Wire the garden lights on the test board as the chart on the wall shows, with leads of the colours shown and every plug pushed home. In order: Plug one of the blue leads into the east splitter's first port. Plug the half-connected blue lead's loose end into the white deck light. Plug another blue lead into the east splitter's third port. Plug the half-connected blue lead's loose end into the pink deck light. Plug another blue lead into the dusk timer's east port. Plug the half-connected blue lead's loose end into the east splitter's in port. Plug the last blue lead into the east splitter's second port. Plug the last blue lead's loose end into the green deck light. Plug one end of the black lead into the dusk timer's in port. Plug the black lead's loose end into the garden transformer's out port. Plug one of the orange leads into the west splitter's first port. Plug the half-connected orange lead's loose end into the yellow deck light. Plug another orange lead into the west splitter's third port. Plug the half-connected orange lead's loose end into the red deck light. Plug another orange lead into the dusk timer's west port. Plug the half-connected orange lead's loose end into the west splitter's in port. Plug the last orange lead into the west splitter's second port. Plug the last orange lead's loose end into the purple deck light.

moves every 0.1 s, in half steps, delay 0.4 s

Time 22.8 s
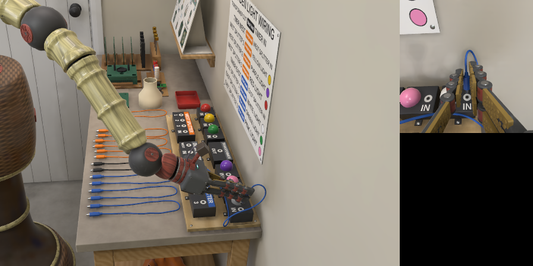C531 R535690480590542514515500401010e404598522

R496532505
R495520503
R487508500
R480506499499500502500
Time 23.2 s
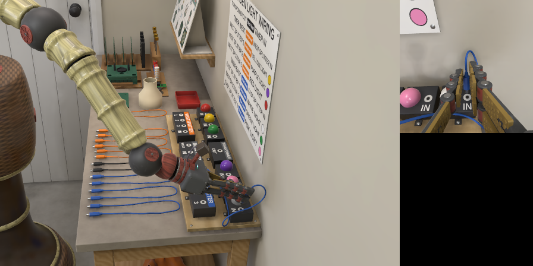C531 R535692480590542513515498401010e404601522

R476506501
R476510501
R479518503501500506500
R483526504501500508500
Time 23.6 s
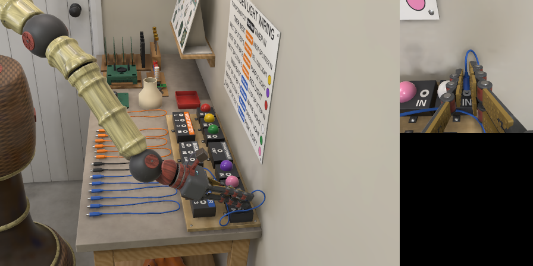C531 R535695480590541512515496401010e404603522

R488530505
R488530505
R489526507
hold
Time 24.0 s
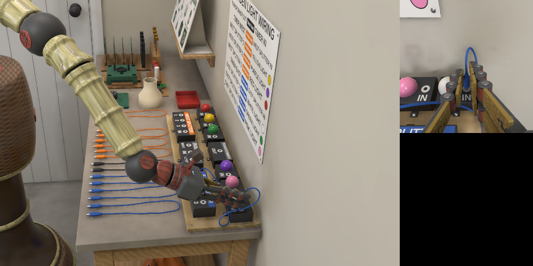C531 R532695480590541512515496401011e403602522

R488524505
R488522505
R492512504500500503500
R496502502502500501500
R496500502
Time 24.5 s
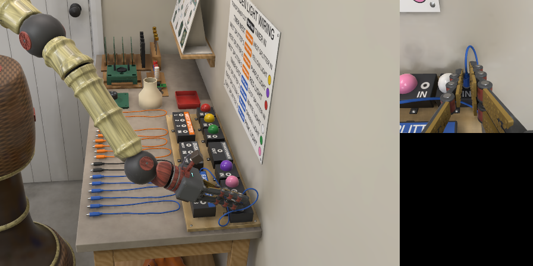C531 R532696480590542512515496401011e403603522

hold
hold
R496494502500500500500
hold
hold
